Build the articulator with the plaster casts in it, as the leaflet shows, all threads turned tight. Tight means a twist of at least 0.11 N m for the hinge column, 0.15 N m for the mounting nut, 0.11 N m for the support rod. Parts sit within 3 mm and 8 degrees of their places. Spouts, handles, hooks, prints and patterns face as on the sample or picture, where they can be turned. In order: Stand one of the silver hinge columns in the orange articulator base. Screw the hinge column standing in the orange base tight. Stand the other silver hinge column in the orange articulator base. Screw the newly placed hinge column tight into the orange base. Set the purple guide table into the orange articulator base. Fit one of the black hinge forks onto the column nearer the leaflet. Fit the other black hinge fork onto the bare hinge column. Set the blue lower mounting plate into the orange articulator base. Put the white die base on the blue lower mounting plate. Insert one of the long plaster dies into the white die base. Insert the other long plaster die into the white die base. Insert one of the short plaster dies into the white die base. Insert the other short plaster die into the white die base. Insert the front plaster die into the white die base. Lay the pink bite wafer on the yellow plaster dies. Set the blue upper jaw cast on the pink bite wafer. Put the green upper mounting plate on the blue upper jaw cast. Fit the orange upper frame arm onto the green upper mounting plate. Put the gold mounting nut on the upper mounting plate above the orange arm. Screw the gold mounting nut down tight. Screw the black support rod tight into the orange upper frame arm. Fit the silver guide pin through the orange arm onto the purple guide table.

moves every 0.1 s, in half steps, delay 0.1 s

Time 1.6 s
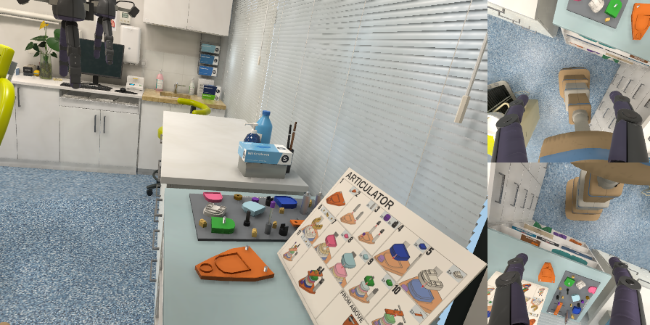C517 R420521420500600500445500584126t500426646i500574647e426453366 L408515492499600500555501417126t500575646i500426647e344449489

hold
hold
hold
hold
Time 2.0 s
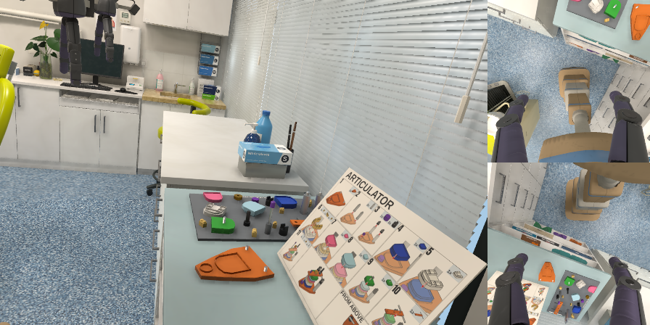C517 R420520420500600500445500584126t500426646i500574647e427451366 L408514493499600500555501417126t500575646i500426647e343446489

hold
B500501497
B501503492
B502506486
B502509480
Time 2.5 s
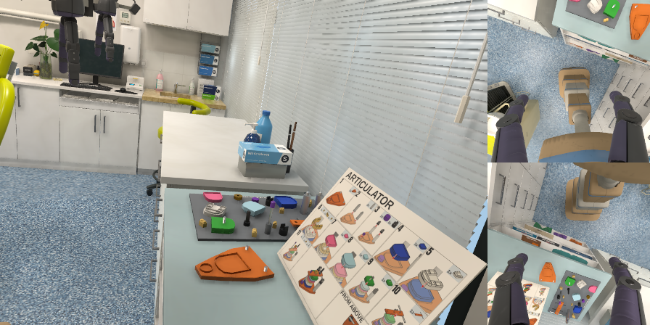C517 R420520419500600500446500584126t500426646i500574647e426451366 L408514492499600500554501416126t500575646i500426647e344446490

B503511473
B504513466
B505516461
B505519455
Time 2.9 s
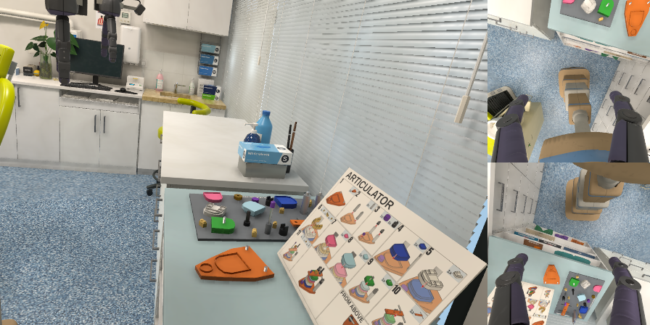C517 R418520418500600500452500588126t500426646i500574647e420451364 L412514491500600500548500412126t500575646i500426647e347446493

B506521449
B507522444
B508524438
B508527433
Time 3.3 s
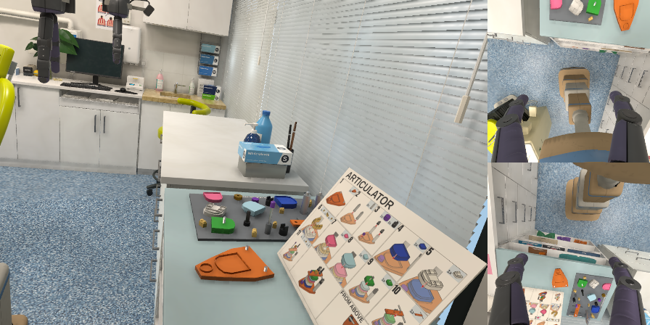C517 R414520414500600500467500594126t500426646i500574647e409451360 L419514487500600500533501406126t500575646i500426647e355446499

B509529429
B510530426
B510531422
R498498502 B510532420
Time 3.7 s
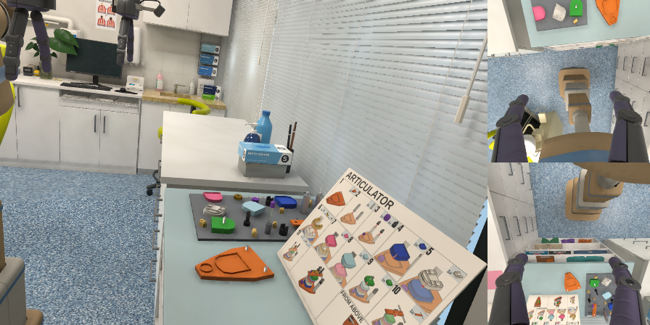C517 R408520409500600500487500599126t500426646i500574647e392451358 L428514480500600501514501401126t500575646i500426647e367446505

B511534415
B512534414
B512535412
B512536409
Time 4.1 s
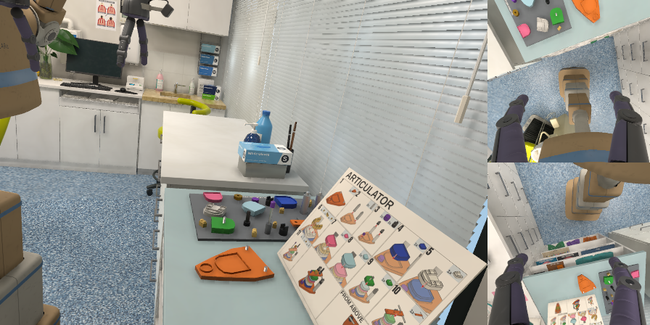C517 R400520406500600500508500600126t500426646i500574647e373451360 L435514471500600501493501400126t500575646i500426647e382446508

B512537408
B513537408
L497498504 B513536410
B512535411
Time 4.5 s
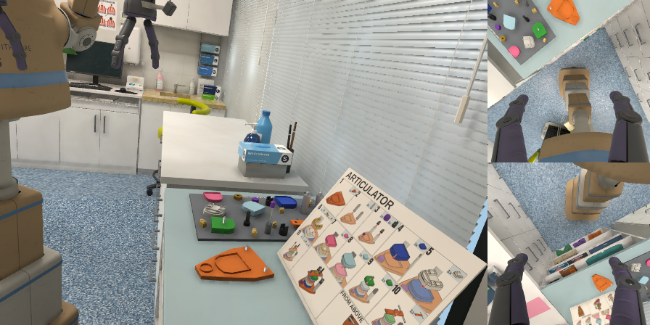C517 R390520405500600500536500593126t500426646i500574647e352451367 L441514458500600501464501407126t500575646i500426647e399446508

B512536409
B512536411
B512535414
B511534416
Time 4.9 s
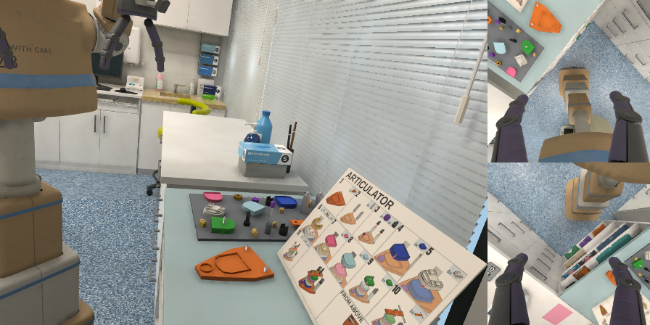C517 R380520406500600500558500581126t500426646i500574647e334451379 L444514444500600501442501419126t500575646i500426647e416446504

B511532419
B510531423
B510530424
B509528430
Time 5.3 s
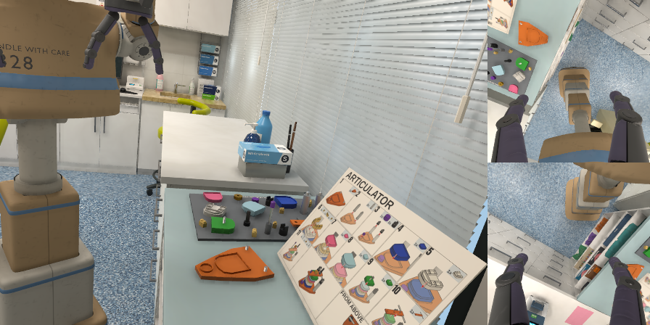C517 R373520409500600500574500568126t500426646i500574647e321451394 L443514433500600501426501432126t500575646i500426647e430446496

B508526435
B508525438
B507523443
B506521448
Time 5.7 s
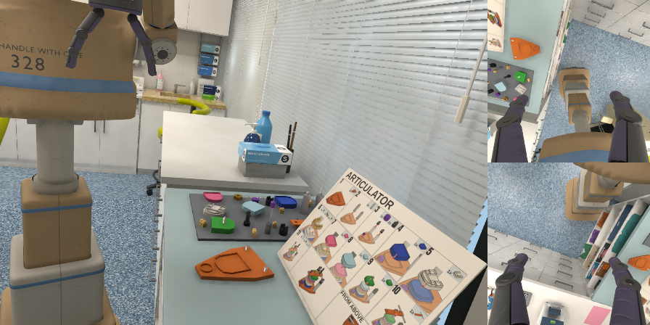C517 R367520414500600500586500551126t500426646i500574647e313451408 L440514422500600501414501449126t500575646i500426647e439446488

B505519453
B505516460
B504514466
B503511472
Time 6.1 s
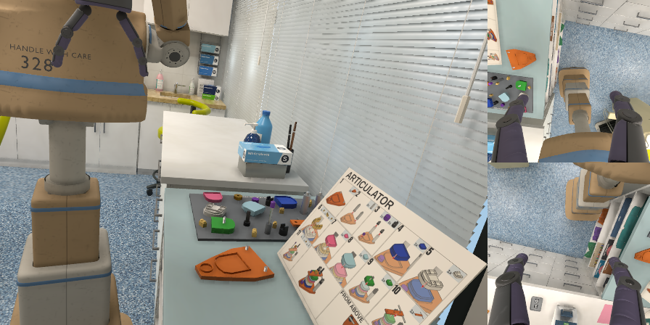C517 R363520417500600500592500539126t500426646i500574647e309451419 L437514416500600501408501461126t500575646i500426647e445446481

B503509478
B502506484
B501504491
hold
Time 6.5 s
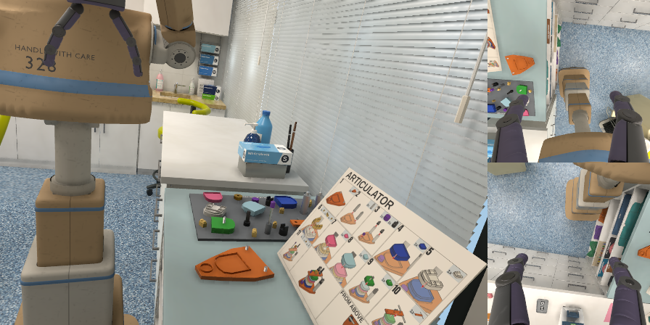C517 R362520418500600500594500534126t500426646i500574647e308451425 L435514413500600501406501466126t500575646i500426647e447446477

hold
hold
hold
L512494504500496500500t500491500i500510500
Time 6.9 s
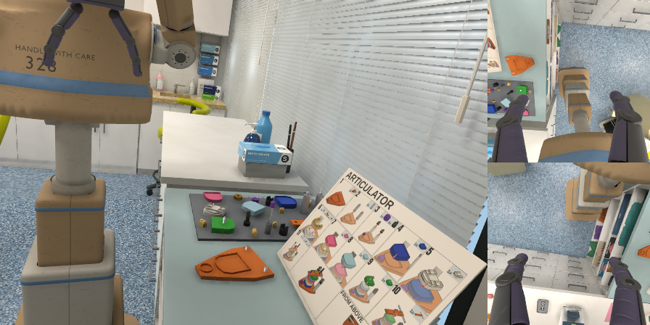C517 R362520418500600500594500533126t500426646i500574647e308451425 L435514413500600500406501466126t500575646i500426647e448446477

L524490503500490500500t500488500i500512500
L546494504500480500500t500489500i500511500
L564502505500470500500t500491499i500510499
L582514505500460500500t500493500i500511500
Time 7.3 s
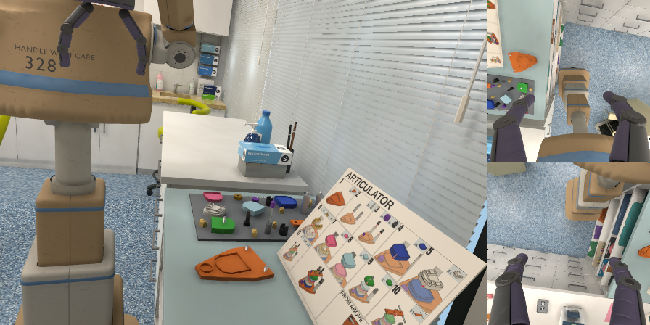C517 R362520418500600500594500533126t500426646i500574647e308451425 L441513413500600501410501457108t500563646i500438647e449445477

L592520506500454500500t500494500i500511500e552514485
L598524507498452500500t500494500i500512500e561522480
L601528512500450500500t500494500i500512500e567528479
L599530515500448498500t500493500i500512500e567528483
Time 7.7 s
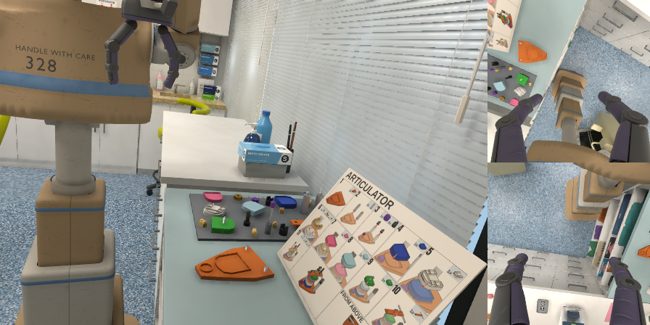C517 R362520418500600500594500533126t500426646i500574647e308451425 L460518414499600500428500431087t500555646i500451647e461447475

L596532519500448498500t500492500i500512500e564526490
L596532521500448498500t500492500i500512500
L594534523500448498500t500492500i500512500
L593534527500446498500t500492500i500510500
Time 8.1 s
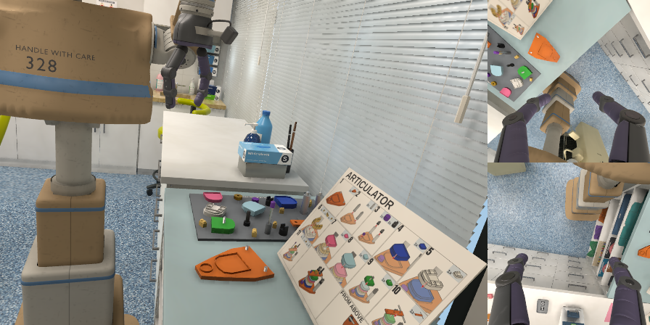C517 R362520418500600500594500533126t500426646i500574647e308451425 L480525417500600500458500409064t500545646i500465647e475452474

L591538528500446498500t500491500i500505500
L589538532500446500500t500488500i500504500
L584538534500446500500t500488500
L584536538500444498500t500497499i500508498
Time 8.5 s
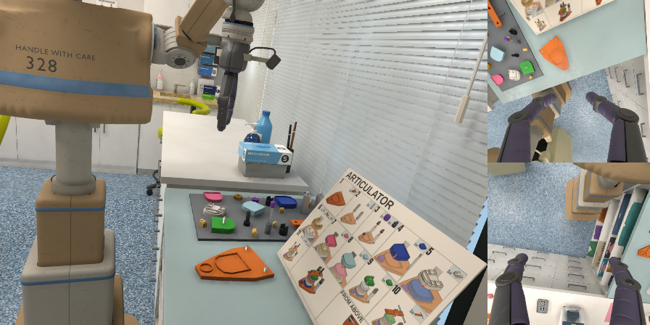C517 R362520418500600500594500533126t500426646i500574647e308451425 L499533422499600501495501400045t500534646i500472647e488457477

L579536541500446498500t500489497i500520494
L577538545498446498500t500495499i500506499
L574540546500446498500t500488498i500511497
L572540550500446500500t500502502i500488503
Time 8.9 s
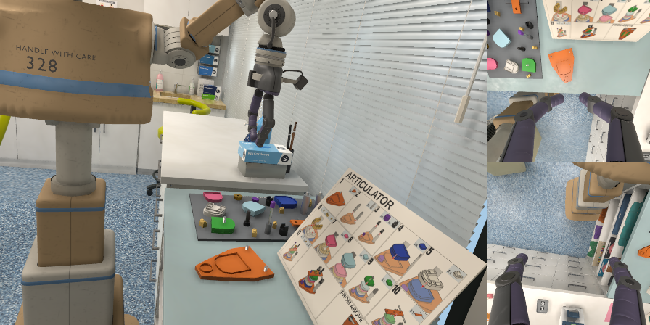C517 R362520419500600500594500533126t500426646i500574647e308451425 L515541430500600500534500406023t500524644i500485644e500463483

L570538552500446500500
L567540555500444498500t500506502
L563540557500444498500
L560540563500444498500
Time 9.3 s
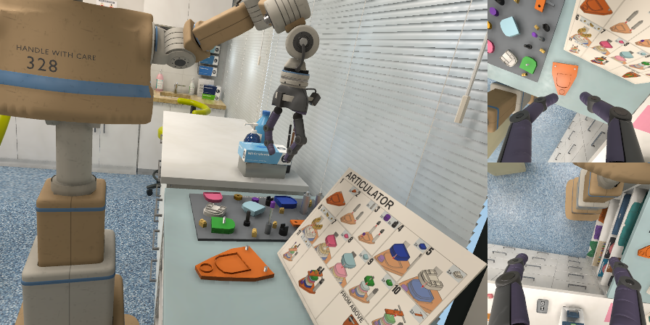C517 R362520419500600500594500533126t500426646i500574647e308451425 L531550441499600500568501426035t500526646i500475646e509470490

L558538564500446500500
L555540568500446500500
L553542570500446498500
L551540571500446498500
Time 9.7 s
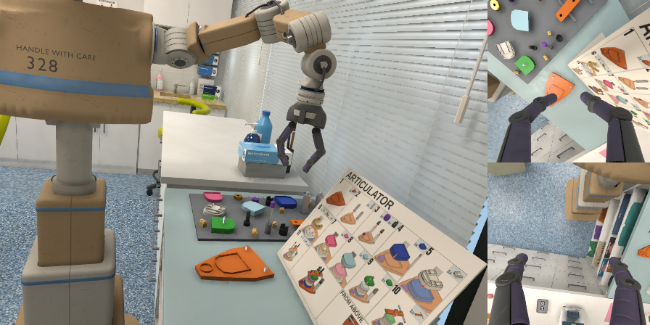C517 R362520419500600500594500533126t500426646i500574647e308451425 L543559454499600500590501457036t500527646i500474646e517477499

L548540575500446498500
L544540577500446498500
L542540578500446500500
L540540580500448500500
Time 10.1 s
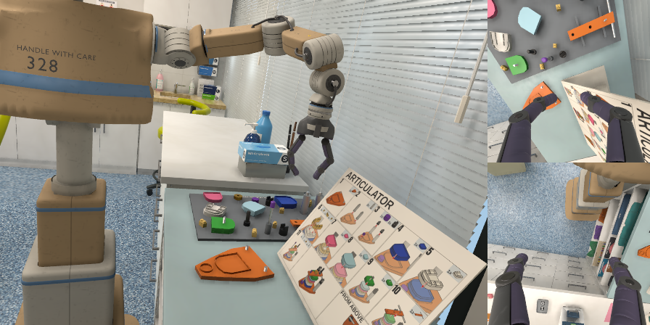C517 R362520419500600500594500533126t500426646i500574647e308451425 L553568469500600500600500495037t500527646i500474646e522484510

L537540584500448498500e514546546
L535540587502448498500
L530540589502448500500
L528540591500448500500
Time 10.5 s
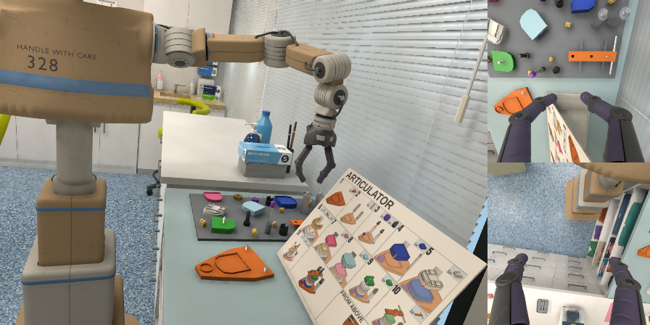C517 R362520419500600500594500533126t500426646i500574647e308450425 L561576483499600500596501527037t500527646i500474646e525493520

L526540590500450498500
L524540594500450498500
L522540594500450498500e497536536
L517538595500452498500e495534534
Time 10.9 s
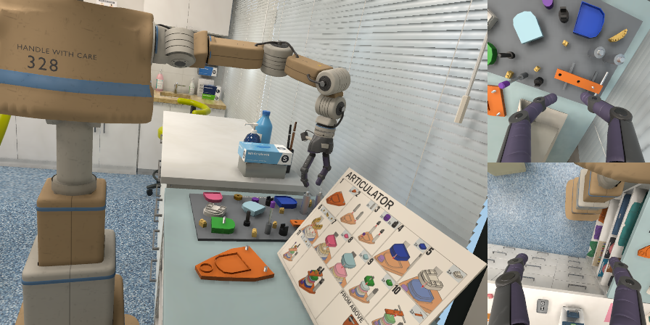C517 R362520419500600500594500533126t500426646i500574647e308451425 L567585502499600500580501560037t500527646i500474646e525500530

L516538593500454498500e494528527
L513534581500460498500
L509530570500466500500
L505522551500476500500
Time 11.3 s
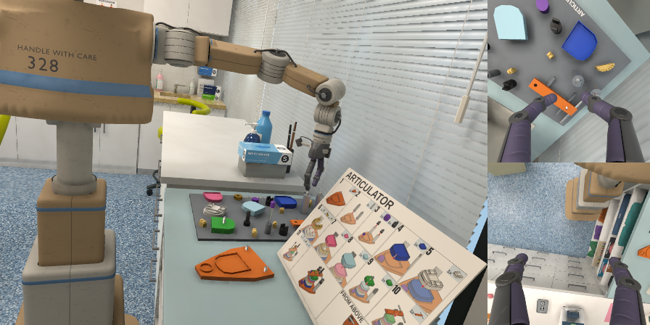C517 R362520419500600500594500533126t500426646i500574647e308451425 L571594520500600500557500582037t500527646i500474646e524506537

L502514533500486500500
L498506516500494498500
hold
hold
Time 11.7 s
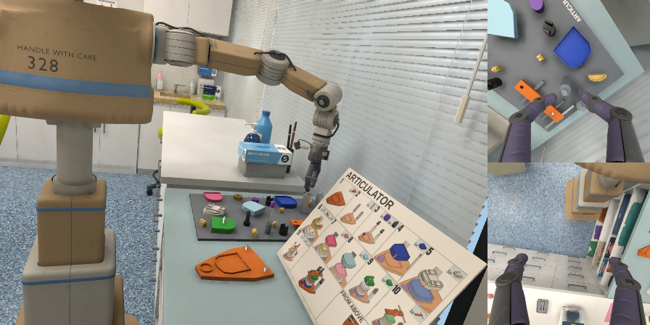C517 R362520419500600500594500533126t500426646i500574647e308451425 L572598528499600500546500589037t500527646i500474646e523507538

hold
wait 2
L494494501
hold
L494494501
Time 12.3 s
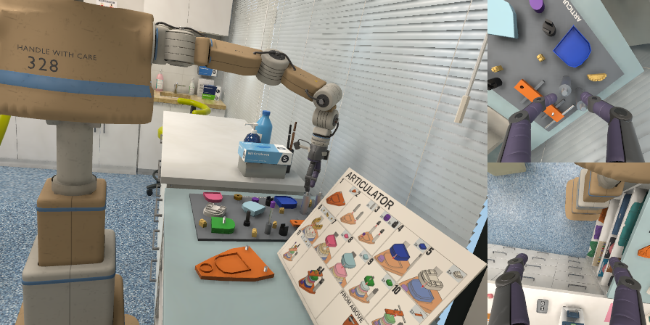C517 R362520419500600500594500533126t500426646i500574647e308451425 L572598527500600500546500589037t500527646i500474646e523507539

hold
hold
L493506495
L491518491502500500500
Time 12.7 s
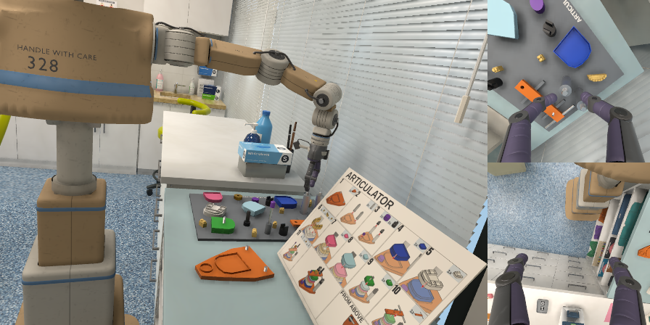C517 R362520419500600500594500533126t500426646i500574647e308451425 L572598527500600500546500589037t500527646i500474646e523507539

L493530493
L494534497
L496534501
L496530501
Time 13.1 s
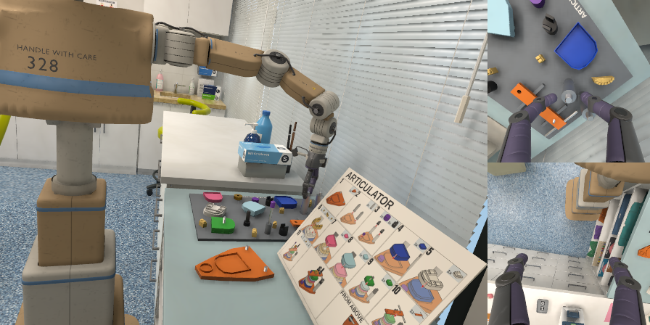C517 R362520419500600500594500533126t500426646i500574647e308451425 L571605526500600501546499589037t500527646i500474646e524508537

L496522501
L496512501
hold
hold
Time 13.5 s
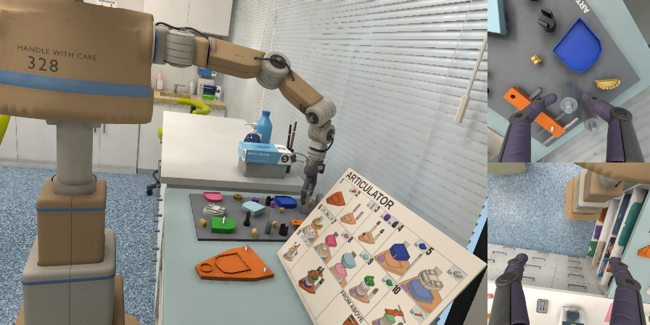C517 R362520419500600500594500533126t500426646i500574647e308451425 L571610526500600501546499589037t500527646i500474646e524509535

L498496502
hold
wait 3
Lt500494500i500510500
hold
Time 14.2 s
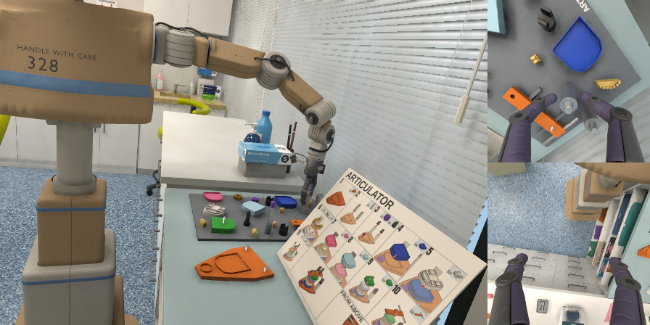C517 R362520419500600500594500533126t500426646i500574647e308451425 L571610526500600501546499589037t500527646i500474646e524509535

Li500505500
Lt500494500i500505500
Lt500494498i500508497
Lt500482493i500525489
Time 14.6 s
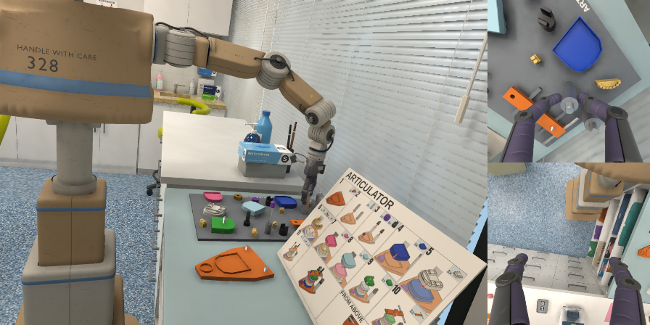C517 R362520419500600500594500533126t500426646i500574647e308451425 L571610526500600501546499589024t500521646i500481647e524509535

Lt500474486i500538478
Lt500476488i500536480
Li500535481
L496494501t500478490i500534482
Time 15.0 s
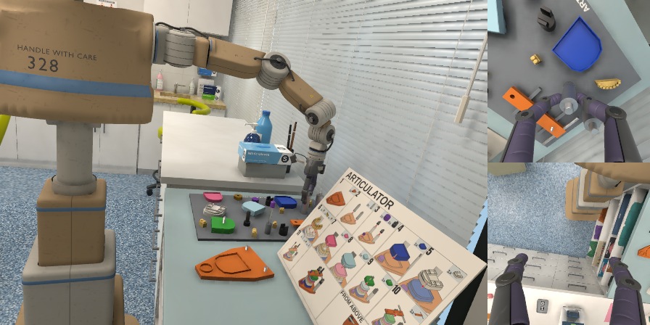C517 R362520419500600500594500533126t500426646i500574647e308451425 L571610526500600501546499589018t500518645i500483646e524509535

L496488499500498500500
L494478497
L490466485498490500500
L482460465500480500500
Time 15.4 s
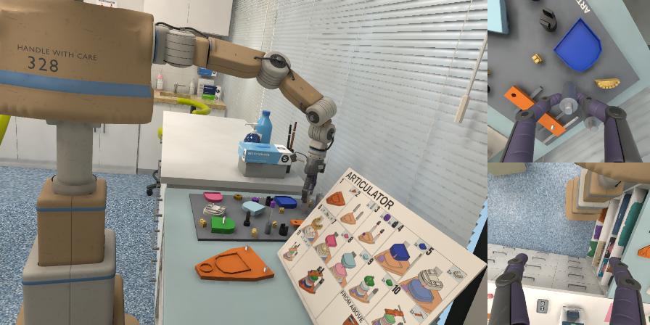C517 R362520419500600500594500533126t500426646i500574647e308451425 L571608526500600501546499589018t500518645i500483646e524509535

L473458444500470500500
L465462429500462500500
L462466420500456500500
L461468414500452502500t500479490i500533483
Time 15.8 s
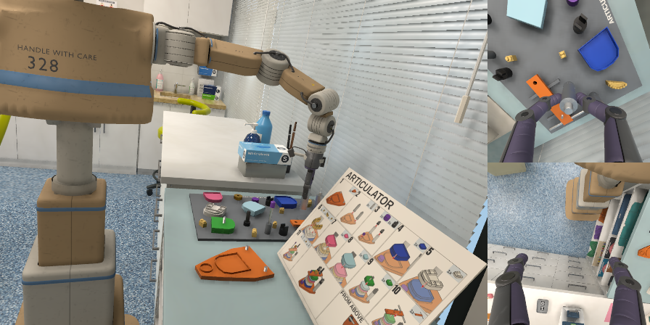C517 R362520419500600500594500533126t500426646i500574647e308451425 L568602517500600501531499595018t500518645i500483646e524507538

L459472412500452502500
L459474412500452500500
L459476414498452500500
L459478414498450502500
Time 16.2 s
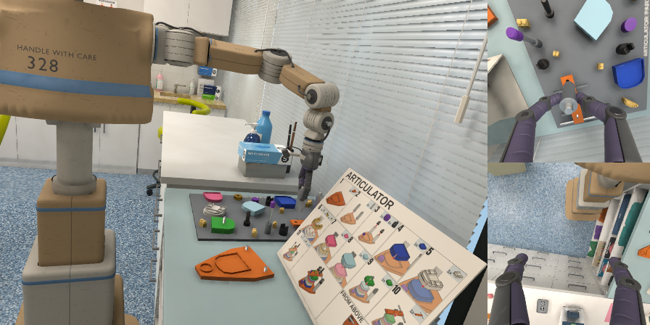C517 R362520419500600500594500533126t500426646i500574647e308451425 L559596497500600501494499600018t500518645i500483646e525505532

L459482412498450502500
L459484412500450502500
L458486410500450500500
L459488412500450500500
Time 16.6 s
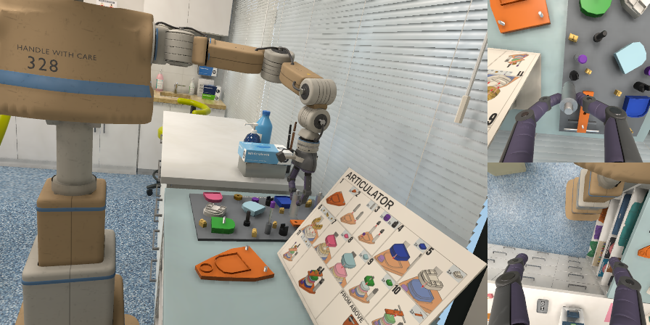C517 R362520419500600500594500533126t500426646i500574647e308451425 L552593479499600500460500592018t500518645i500483646e526504521

L459492414500452500500e492490422
L459494412498450502500e487486419
L461496412498450500500e483492417
L461502414498452500500
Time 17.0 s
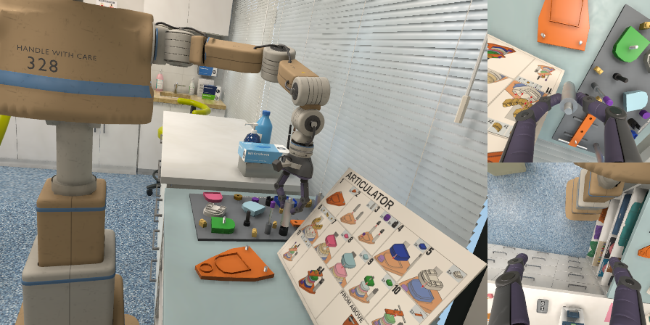C517 R362520419500600500594500533126t500426646i500574647e308451425 L544592460499600500431499573018t500518645i500483646e524502506

L459510414500452500500
L461518418500454500500
L464526424498458500500
L472536440498466500500
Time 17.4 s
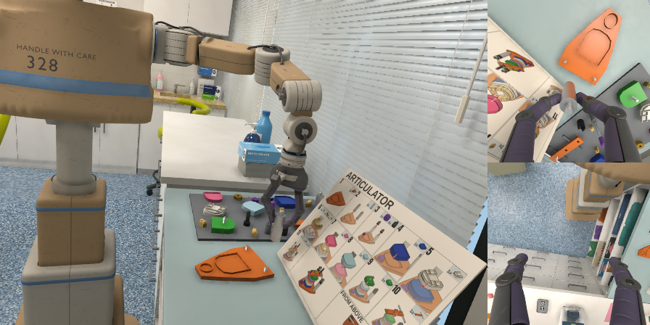C517 R362520419500600500594500533126t500426646i500574647e308450425 L536594442499600500411499545018t500518645i500483646e518505489

L479540459498476500500
L489534480500488498500
L495522495498496498500
hold
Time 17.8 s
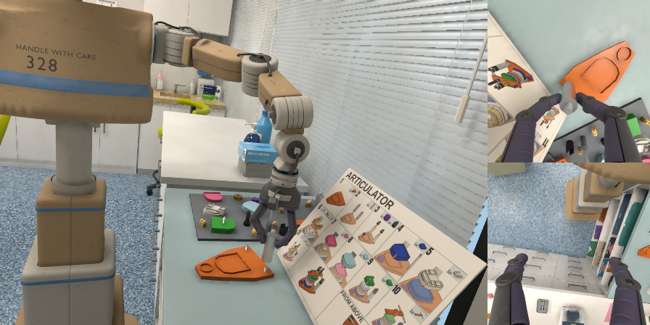C517 R362520418500600500594500533126t500426646i500574647e308450425 L532602433499600500404499529018t500518645i500483646e511511478

L497498504
L497496504500500500500
hold
hold
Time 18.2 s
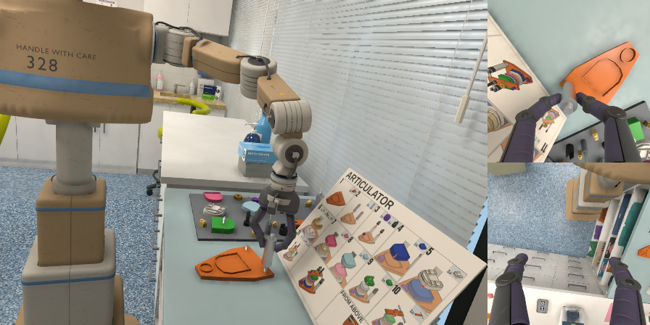C517 R362520419500600500594500533126t500426646i500574647e308450425 L532604432499600499404500528018t500518645i500483646e511512478

hold
hold
hold
L495494505
Li500534482
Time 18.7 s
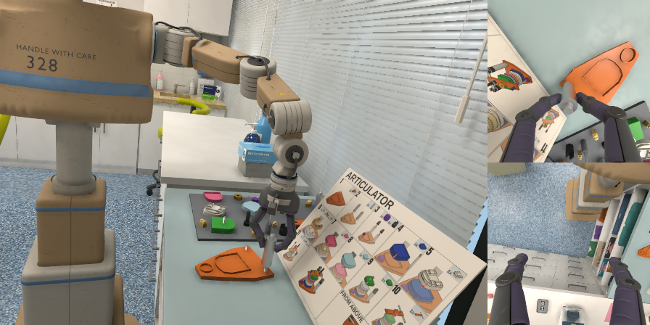C517 R362520419500600500594500533126t500426646i500574647e308450425 L532604432499600499404499528018t500518645i500483646e511512478

L497494506
hold
hold
L496502501500500498500
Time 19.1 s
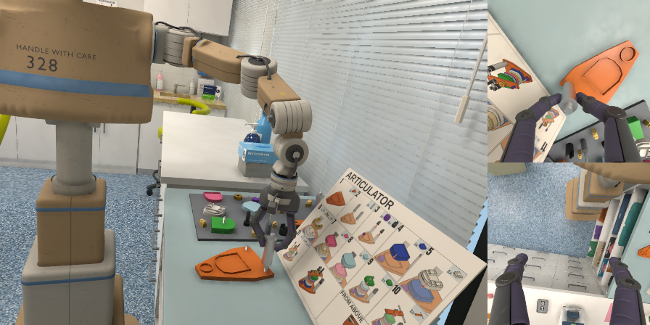C517 R362520419500600500594500533126t500426646i500574647e308450425 L533604433499600499404499528018t500518645i500483646e511512478

L496510501501498496500
L496512503
L496508503
L496506501
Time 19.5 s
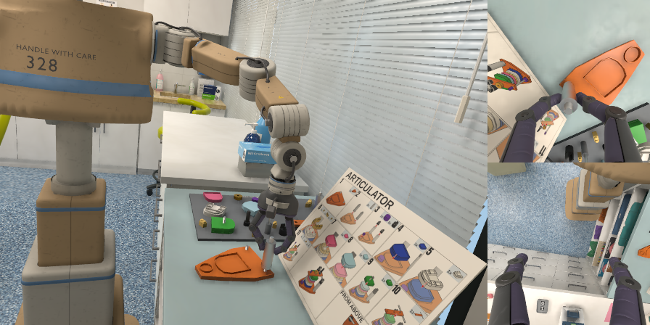C517 R362520419500600500594500533126t500426646i500574647e308450425 L533606433501600500404501527018t500518645i500483646e510514478

L496506503500506500500
L496502503500530500500
L496498503500560500500
L496496503500592500500
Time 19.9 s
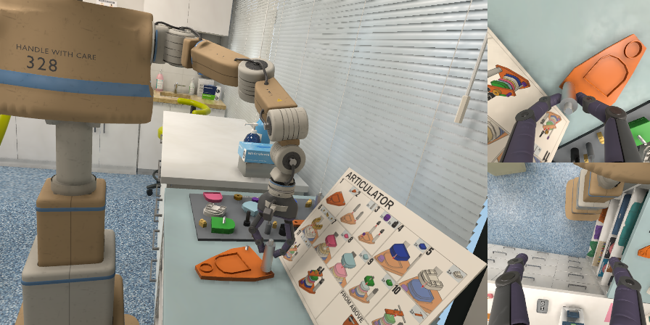C517 R362520419500600500594500533126t500426646i500574647e308450425 L532608433501600500408501540018t500518645i500483646e510514477

L496496503498614500500
L496496503498624500500
L496496503500624498500
L496498503500624498500
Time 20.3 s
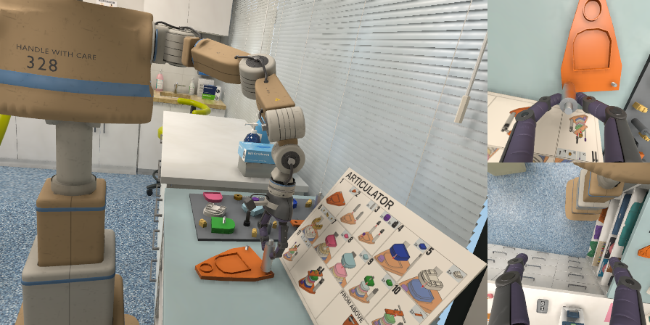C517 R362520419500600500594500533126t500426646i500574647e308450425 L532608433500600499464501593018t500518645i500483646e511512478

L496496503500626500500
L496496503500628500500e495504489
L496498503500626500500
L495496505500626500500e493508493
